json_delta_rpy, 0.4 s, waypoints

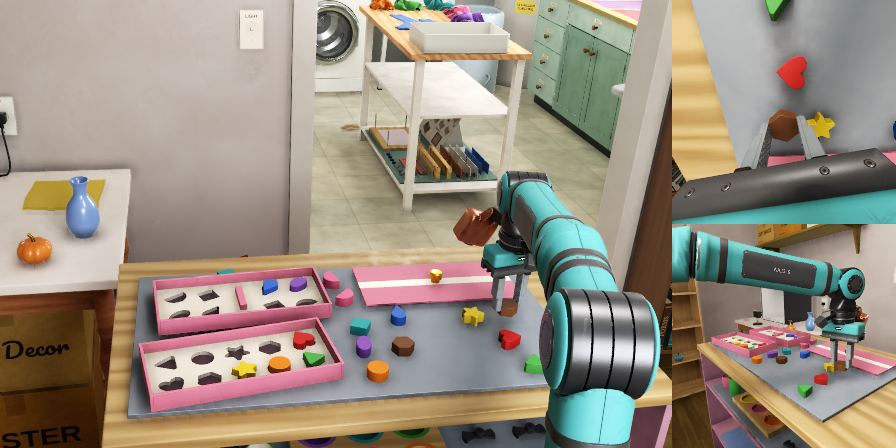R 744 -76 60, 0 0 -100, -31 95 0, 35. Base. Camera -559 338 852, 90 -5 -44, -4 -100 4

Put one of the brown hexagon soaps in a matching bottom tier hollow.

{"arm": {"position": {"x": -35.5, "y": 151.4, "z": 35.3}, "rotation": {"roll": 0.1, "pitch": 0.2, "yaw": 15.0}, "grip": 0.24}, "base": {"forward": -0.2, "left": -0.1, "turn_left": 0.0}}
